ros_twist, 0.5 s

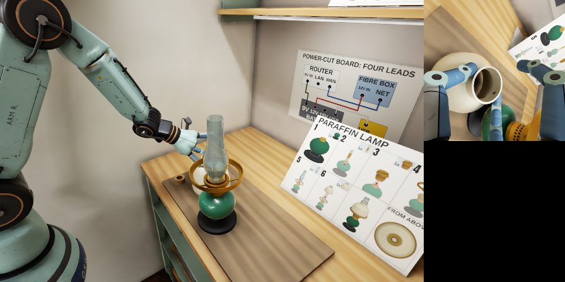R 520 114 158, 78 -10 -62, 20 -90 39, 66, tips 0 -38 147, 41 24 147, -30 22 147. Camera 266 -525 613, 32 80 -50, 92 -39 -2

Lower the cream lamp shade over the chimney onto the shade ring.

twist: {linear: {x: 0.009, y: 0.033, z: 0.149}, angular: {x: 0.00, y: 0.00, z: 0.61}}
gripper: {position: 0.051}
thumb: {thumb_x: 0.000, thumb_y: 0.000, thumb_z: 0.000}
index: {index_x: 0.000, index_y: 0.000, index_z: 0.000}
middle: {middle_x: 0.000, middle_y: 0.000, middle_z: 0.000}
